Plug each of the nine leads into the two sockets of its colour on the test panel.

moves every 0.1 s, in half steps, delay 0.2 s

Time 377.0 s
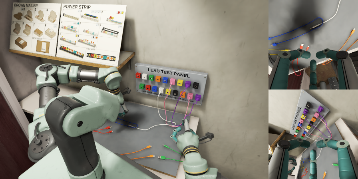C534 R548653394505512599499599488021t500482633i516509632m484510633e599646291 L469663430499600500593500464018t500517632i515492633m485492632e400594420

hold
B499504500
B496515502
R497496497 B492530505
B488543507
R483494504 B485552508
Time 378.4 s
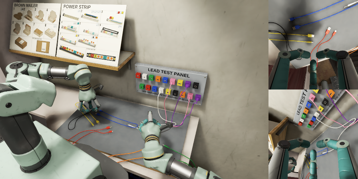C534 R512653409501512599500599488021t500482633i516509632m484510633e567646307 L432663442500600500595500468018t500517632i515492633m485492632e364594430

hold
hold
hold
hold
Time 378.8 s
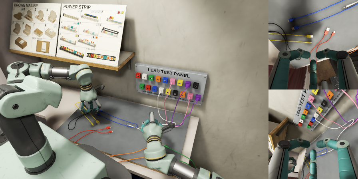C534 R513653409501512599500599488021t500482633i516509632m484510633e567646308 L433663441499600500595501468018t500517632i515492633m485492632e364594430

hold
hold
hold
hold
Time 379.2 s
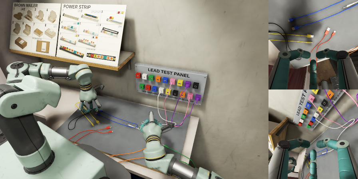C534 R513653409501512599500599488021t500482633i516509632m484510633e567646308 L432663442499600500595501468018t500517632i515492633m485492632e364594430

R512498493 L496504501500492500500t500503501i503498500m497499501
R530498484 L492514506500480500500t500504501m497498501
R560498471500502500500 L487530513500460500500m497498500
R585496460 L481546520500444500500
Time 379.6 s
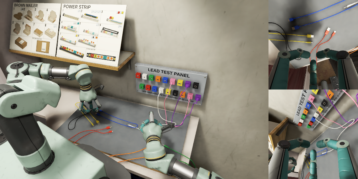C534 R513653409501512599500599488021t500482633i516509632m484510633e567646307 L432663442499600500595500469021t500519633i516491633m484491633e364594430

R608496451500504500500 L475558527500428500500
R619496445 L472566531502420500500
R621498446500504500500 L474566533502416499500
R615498448 L477564536502418499500
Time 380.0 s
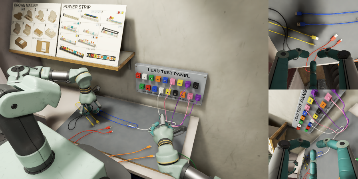C534 R527653403503513599500599487021t500482633i516509632m484510633e572641295 L429671446500600499600500500025t500521633i517490633m482490632e362598430

R592498458 L488552544502418499500
R569498467500502500500 L500538553502420500500
R539498480 L515524561500424500500
L524512565500432500500
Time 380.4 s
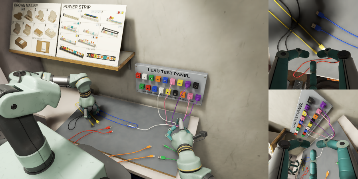C534 R544652396504512599500599488021t500482633i516509632m484510633e574634277 L426681452500600500590500544025t500521633i517490633m482489632e361605430

L525506559500450500500
L520502546502468500500
L515500526
L506498512
